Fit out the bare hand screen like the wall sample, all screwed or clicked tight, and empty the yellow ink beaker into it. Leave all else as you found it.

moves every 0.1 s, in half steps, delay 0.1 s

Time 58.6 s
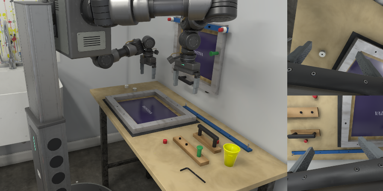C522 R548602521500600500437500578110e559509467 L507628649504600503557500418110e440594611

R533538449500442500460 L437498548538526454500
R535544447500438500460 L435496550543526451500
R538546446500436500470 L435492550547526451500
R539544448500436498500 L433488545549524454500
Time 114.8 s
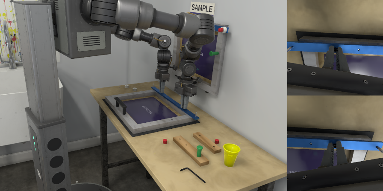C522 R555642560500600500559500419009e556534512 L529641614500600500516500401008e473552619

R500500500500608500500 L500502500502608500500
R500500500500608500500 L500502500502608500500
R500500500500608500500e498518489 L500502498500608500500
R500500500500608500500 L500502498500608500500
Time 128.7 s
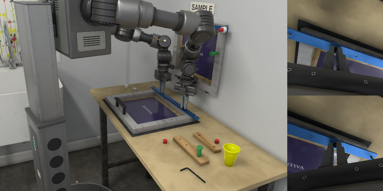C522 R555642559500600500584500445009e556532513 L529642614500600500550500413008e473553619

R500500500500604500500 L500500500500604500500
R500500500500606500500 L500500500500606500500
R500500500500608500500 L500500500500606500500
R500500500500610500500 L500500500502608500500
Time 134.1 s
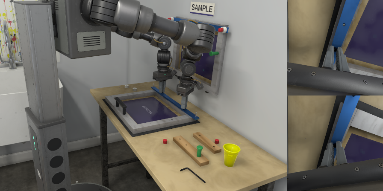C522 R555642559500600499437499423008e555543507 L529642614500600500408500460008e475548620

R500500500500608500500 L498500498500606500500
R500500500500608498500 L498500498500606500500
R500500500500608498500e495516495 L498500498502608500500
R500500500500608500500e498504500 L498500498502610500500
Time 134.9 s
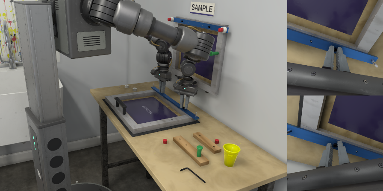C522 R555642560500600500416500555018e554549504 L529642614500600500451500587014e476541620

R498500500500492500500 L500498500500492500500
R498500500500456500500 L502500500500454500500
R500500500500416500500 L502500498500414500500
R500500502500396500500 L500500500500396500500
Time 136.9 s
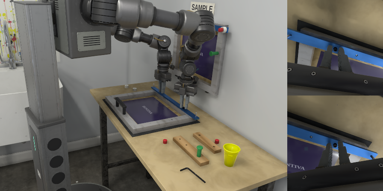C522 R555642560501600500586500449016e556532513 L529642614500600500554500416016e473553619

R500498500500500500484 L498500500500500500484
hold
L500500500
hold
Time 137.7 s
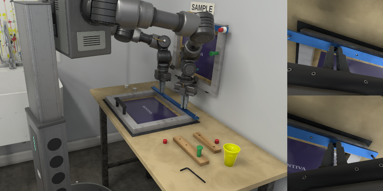C522 R555642560500600500579500439008e556533512 L529642613500600499543500410008e472553619

R500500500500608500500 L500500500500608500500
R500500500500608500500e498520487 L500500500500608500500e510484500
R500500500500608500500 L500500500500606500500
R500500500500608500500 L500500498500608500500
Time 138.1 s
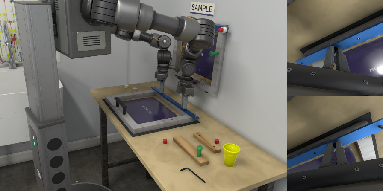C522 R555642560500600500513500401008e556538509 L529642614500600500466500406008e473551619

R500500500500606500500 L500500498500608500500
R500500500500608500500 L500500498500608500500
R500500500500608500500e495520491 L500500498502606500500
R500500500500608500500 L498500498502606500500
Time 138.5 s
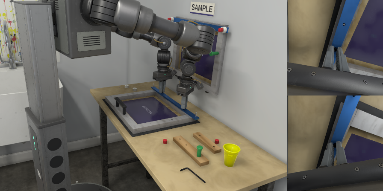C522 R555642559500600499437499422008e555544506 L529642614500600499409500460008e475548620

R500500500500608500500 L498500498500608500500
R500500500500608500500 L498500498500608502500
R500500500500608500500e497514495 L498500498500608502500
R500500500500608498500e500500500 L498500498500608500500
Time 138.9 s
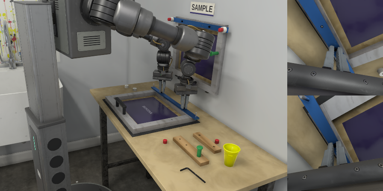C522 R555642559499600499400499491008e554549504 L530642614500600500407500537008e476545620

R500500500500600498510 L496500497500600500510
R500500500500564500508 L496500497500564502508
L496500499500524502500
hold
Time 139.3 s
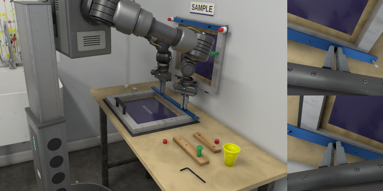C522 R555642559500600500417500555013e553550504 L530642614500600500451500587010e477542620

R498500500500500500500 L500498502
hold
hold
hold
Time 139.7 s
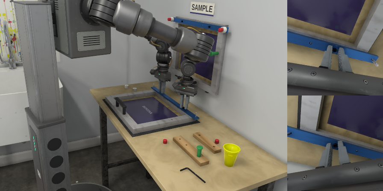C522 R555642559500600500418500557016e553550504 L529642614500600500452500588016e476542620

hold
hold
R500500502500454500500 L500500500500456500500
R500500502500410500500 L500500500500410500500
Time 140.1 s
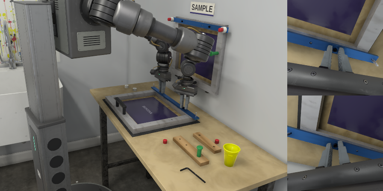C522 R555642559500600500415500553016e553550504 L529642614500600500449500586016e476542620

R500500500500394500500e509472510 L500500500500392500500
R500498500500392500500 L500500500500392500500
R500498500500392500500 L498500500500394498500
R498498500500392500500 L498498500500394500500
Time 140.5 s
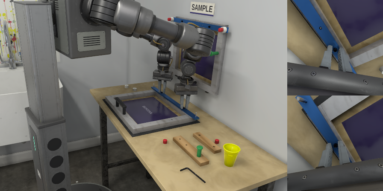C522 R555642559500600499403500478016e555545506 L530642613500600500403500524016e476546619

R498500500500392500500 L500498500500392500500
R500500502500392500500 L500500500500392500500
R500500500500394500500e504472513 L500500500500392500500
R500498500500394500500 L500500500500394500500
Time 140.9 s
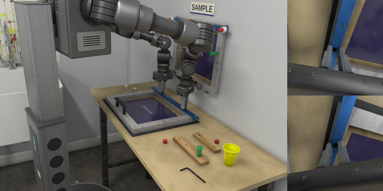C522 R555642560500600500449500414016e555541508 L529642614500600500415500447016e474549619

R500498500500392500500 L498500500500392500500
R498500500500392500500 L500500500500392500500
R500500500500392500500 L500500500500394500500
R500498500500392500500e501470516 L498500500500394500500
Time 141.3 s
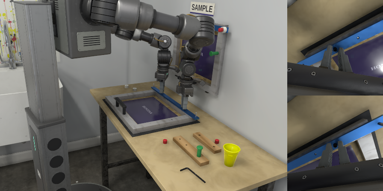C522 R555642560501600500526499403016e556536511 L529642614500600500480500402016e474551619

R500498500500392500500e500478512 L500498500500392498500e497506508
R500498500500400500500 L500500500500400498500
R500500500500438500500 L500500500500436500500
R500500500500478500500
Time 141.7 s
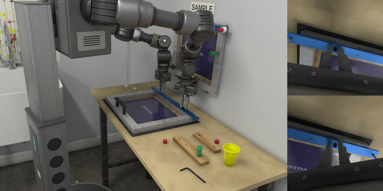C522 R555642560501600500585499447016e556531514 L529642614500600500551500414016e473553619

hold
R500500500500500500484 L500498500500500500484
hold
hold
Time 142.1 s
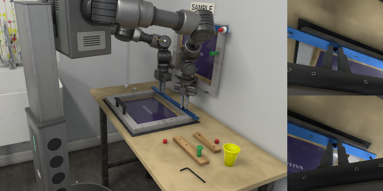C522 R555642560501600500587500451008e556531514 L529642613500600500555500417008e473553619

hold
R500500498500508500500 L500500500500508500500
R500500498500546500500 L500500500500546500500
R500500500500586500500 L500500500500586500500
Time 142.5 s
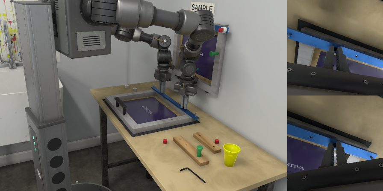C522 R555642560501600500584500445008e556531514 L529642614500600500550500413008e473553619

R500500500500604500500 L500500500500604500500
R500500500500608500500 L500500500500608500500
R500500500500608500500 L500500500500608500500
R500500500500608500500 L500500500500608500500
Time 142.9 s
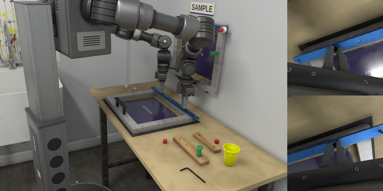C522 R555642559500600500522500403009e556536510 L529642614500600500476500403009e474551619

R500500500500608500500 L498500500500608500500
R498500500500608500500 L498500500502608500500
R498502502500608500500 L500500500502608500500
R498502502500608500500e495520493 L500500498500608500500
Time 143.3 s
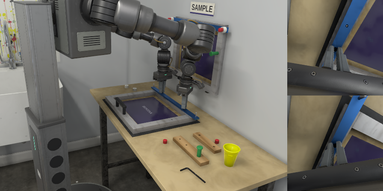C522 R555642559500600499445500416009e555542507 L529642614500600500413500450009e474549619

R500502502500608500500 L501500496500608500500
R500502500500608500500 L498500498500608500500
R500502500500608500500 L498500500500608502500
R500502500500608500500 L498500500500608502500
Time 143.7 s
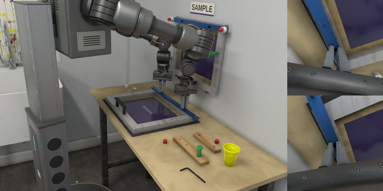C522 R555642559500600500402500481008e554547505 L530642614500600500404500528008e475546620

R500502502500608500500e498504498 L498500500500608500500e509474508
R500502502500600500513 L500500500500600500513
R500502500500564500500 L500500502500562500500
R500502500 L500500502500522500500
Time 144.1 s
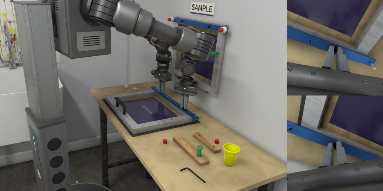C522 R555642560500600500415500553010e554549504 L529642613500600500449500586009e476541620

R500500500
R500498500500500500500
L500498500
hold
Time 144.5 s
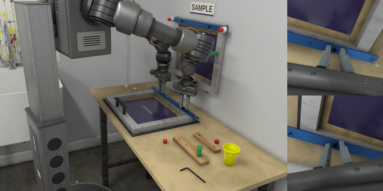C522 R555642559500600500417500556022e553550504 L529642614500600500452500588022e476541621

hold
hold
R498486502e508478503 L500486500
R496470499e514460502 L498470498
R489456492e519446497 L489456492
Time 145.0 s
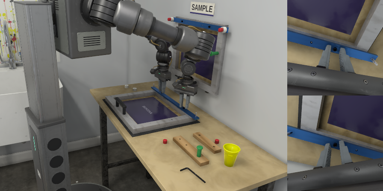C522 R555640560500600500417500556022e554549504 L529640614500600500452500588022e477540621

R476450484e520440491 L474450483
R464452474e518446481 L464452475
R459460469 L459460469
R464472474 L464472474
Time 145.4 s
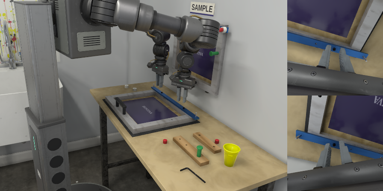C522 R549630555500600500417500556022e558537502 L524630610500600500452500588022e475532630

R477482482e504486489 L477482482
R490492490e503488496 L488492490
Re502492500
hold
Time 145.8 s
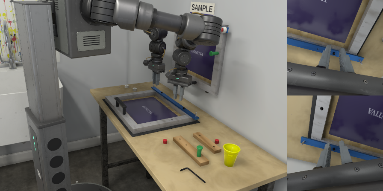C522 R545627552500600500417500556022e559533499 L519626606500600500452500588022e473529635

L500500502
R498500500 B500500499
B500500494
B500500483
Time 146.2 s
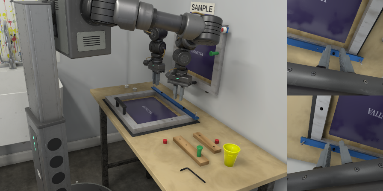C522 R545627552500600500418500557022e559533499 L519626606500600500452500588022e473529635

B500500470
L503500494 B500500458
R501500494 B500500448
B500500440
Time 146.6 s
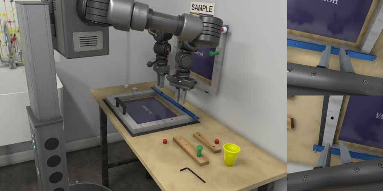C522 R547627539500600500424500565022e556533487 L527627595500600500461500592022e482529629

B500500434
B500500427
B500500425
R500500498 B500500424
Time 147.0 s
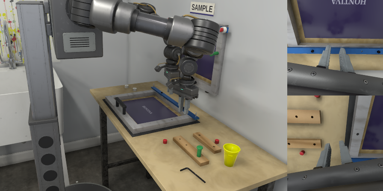C522 R546627510500600500439500579022e545533459 L538627570500600500481500598022e501529613

B500500425
B500500427
B500500433
B500500440
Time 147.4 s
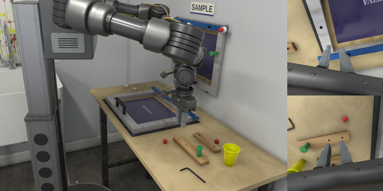C522 R538627481500600500458500591022e526533431 L544627540500600500504500600022e518529591

B500500450
R499498504 B500500459
B500500470
B500500483
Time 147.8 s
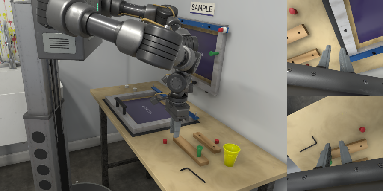C522 R530627463500600500472500596022e509533414 L545627521500600500518500598022e526529574

R501500504 L499500504
hold
L501500504
hold
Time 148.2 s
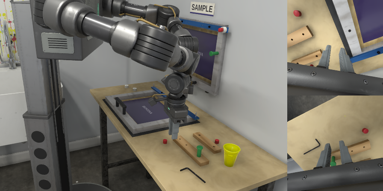C522 R529627462500600500474500596022e505533412 L545627519500600500520500598022e528529571

hold
R503502492500484500503 L497498504496482499503
R510506490500466500500 L494496511490464500500
R515508486500450500500 L492496521486448502500
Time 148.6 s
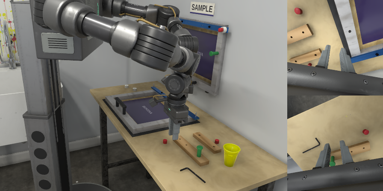C522 R530627461500600500466500594025e505533412 L544626520500600498511502599025e528530573

R517510483500442500500 L492496523483440503500
R518510481500438500500 L490496523483434505500
R516510476500436500500 L488496520483434507500
R516510476500436498500e502486498 L490494521482436509500
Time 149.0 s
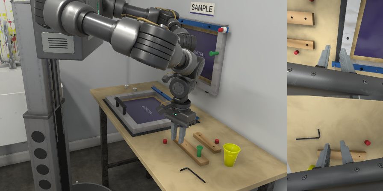C522 R533630457499600500429499571025e505533411 L542625525501599486466514593025e529534588

R516510478500436498500 L490494521482436511500
R518510481500436500500 L490496523483436513500
R518510481500436500500 L490496523483438515500e485522564
R518510479500436500500 L490494523481438517500e481524566
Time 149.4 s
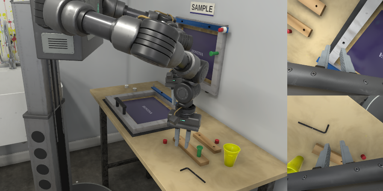C522 R537632452499600500405499530025e505530411 L540624529502597474426519564025e527541603

R518512479500438500500 L490492521481438519500e479524565
R518512481500438500500 L488494520482438521500
R516510478500436498500 L488494520482440523500
R516508478500440498500 L490494523482440523500
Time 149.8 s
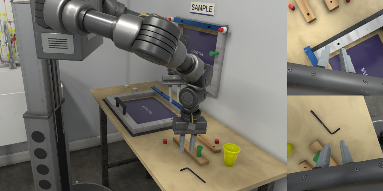C522 R541634448499600500401499483025e506529412 L538623534503593463403512521025e523546617

R515508482500446500500 L490494523479440525500
R510506488500458500500 L490494523479442529500
R508506491500472498500 L490494523480444531500
R503502494500486500500 L490494523480444531500
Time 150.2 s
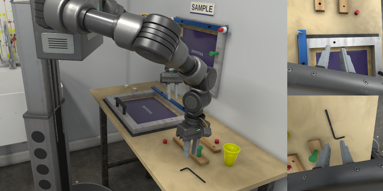C522 R543636444500600500414500449025e507528413 L536621539504587451403492477025e516552630

L490494521480444533500
R500500500 L490494521480446535500
L490492521479448537500e462512544
L490492523477448539500e460510544
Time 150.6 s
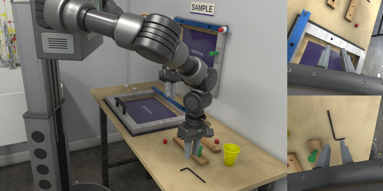C522 R544636444500600500416500446025e507528413 L535620544506581441426464444025e508557640

L490492523479450539500
L490494523479452541500
L490492523478452543500
L490492521478456543500
